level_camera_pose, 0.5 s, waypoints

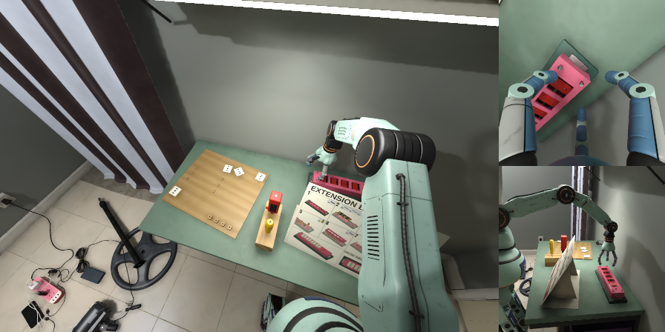R 348 711 525, 0 100 1, 10 -1 100, 83, tips 0 -50 149, 42 24 149, -43 24 149. Base. Camera 803, 0 79 61, 100 0 0
R587678381500600501510499600083t500500500i500500500m500500500 B500500500

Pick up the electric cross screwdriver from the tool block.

R587678381500600501510499600142t500468497i529517497m472517497
